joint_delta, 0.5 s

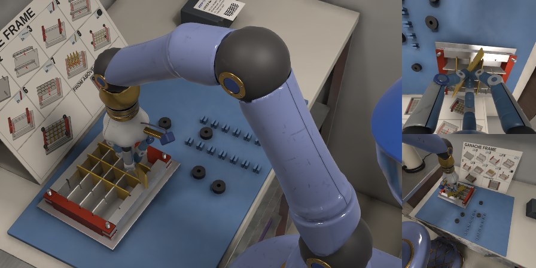R joints 5 23 -4 106 2 51 -72, 493 -67 929, -1 0 -100, 48 88 -1, 0, tips 0 -8 147, 5 5 146, -6 5 146. Torso joints 503. Base. Camera 6 505 1912, 31 -55 -78, -88 -48 -2

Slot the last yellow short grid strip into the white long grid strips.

R464561571419463516376500t500512494i487490491m513491491 B500500500
